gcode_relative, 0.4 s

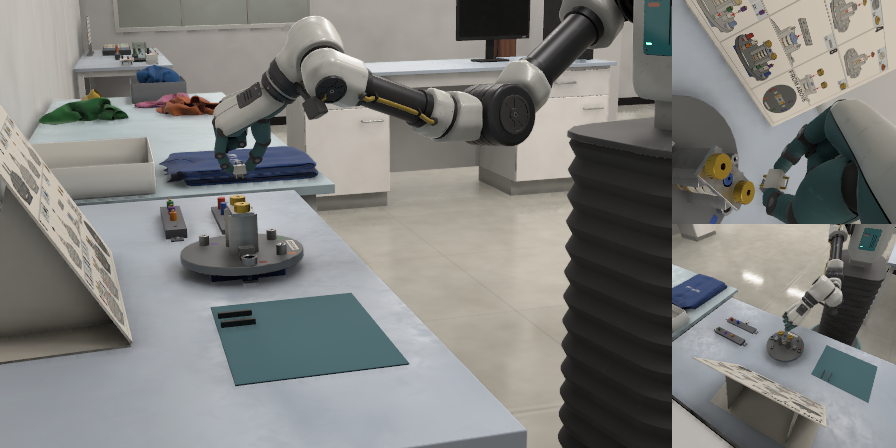R 667 -252 166, -9 -51 -86, 99 -17 0, 5, tips 15 33 124, 16 61 125, 7 45 62, -10 42 56, -22 42 51. Base. Camera 1051 1013 407, -38 -89 -25, -92 40 -2

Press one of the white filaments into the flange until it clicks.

G91 G1 X7.1 Y34.1 Z-37.6 A0.0 B0.0 C0.0 S0.0
